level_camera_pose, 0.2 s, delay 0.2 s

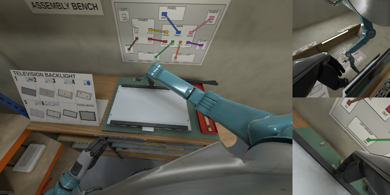R 33 534 525, 0 100 0, 5 0 100, 0, tips 15 39 125, 21 50 125, 4 49 125. L -179 501 135, 43 50 75, -25 87 -43, 18, tips 15 -31 124, 21 -64 125, 4 -63 125. Base. Head -20 52. Camera 613, 0 79 62, 100 0 0
R508633381500600500505500600000t500500500i500500500m500500500 L455625284543550575475587457018t500500500i500500500m500500500 B500500500 E500500

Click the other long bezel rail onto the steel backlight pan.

R508638381500600500505500600000t504531485i498480490m501491495 L455626284543550575475587456017 E501500
